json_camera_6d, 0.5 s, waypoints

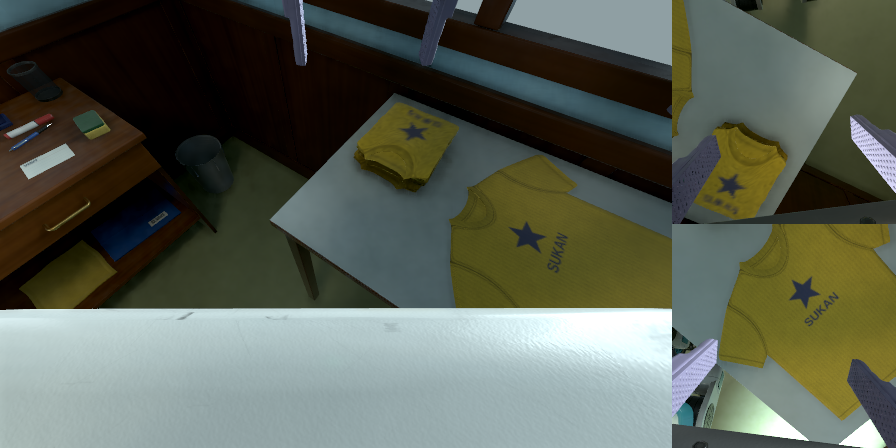R 383 -103 218, 0 50 87, 100 0 0, 128. L 31 -192 273, 0 50 87, -100 0 0, 128. Base. Head 0 60. Camera 1256, 0 -50 -87
{"right": {"position": [0.383, -0.103, 0.218], "rotation": [0.000, -0.868, 0.496, 1.000, 0.001, 0.002], "gripper": 0.128}, "left": {"position": [0.031, -0.192, 0.273], "rotation": [0.003, 0.866, -0.500, -1.000, 0.002, -0.003], "gripper": 0.128}, "base": [0.000, 0.000, 0.000], "head": [-0.002, 1.049]}

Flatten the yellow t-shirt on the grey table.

{"right": {"position": [0.384, -0.103, 0.218], "rotation": [0.000, -0.867, 0.498, 1.000, 0.000, 0.001], "gripper": 0.128}, "left": {"position": [0.032, -0.192, 0.274], "rotation": [0.003, 0.867, -0.499, -1.000, 0.002, -0.002], "gripper": 0.128}, "base": [0.045, -0.007, -0.313], "head": [-0.002, 1.049]}
